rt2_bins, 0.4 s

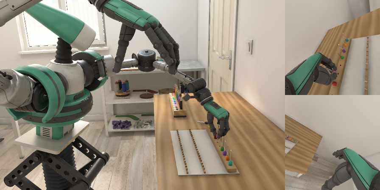R 482 -387 434, 0 0 -100, 100 0 0, 96, tips 15 -12 123, 21 106 124, 4 106 125, -13 107 122, -28 104 102. L 656 120 58, 4 -2 -100, -83 55 -5, 4, tips 16 -37 124, 24 -56 126, 6 -56 125, -10 -40 60, -21 -40 55. Base. Camera 603 -880 522, -24 93 -28, 97 24 -5

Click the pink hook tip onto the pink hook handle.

0 128 128 128 128 128 128 0 128 128 128 128 128 128 128 128 128 128 128 128 128 128 128 122 141 185 128 128 136 255 128 128 128 128 128 128 128 128 128 128 127 126 128 128 127 128 128 128
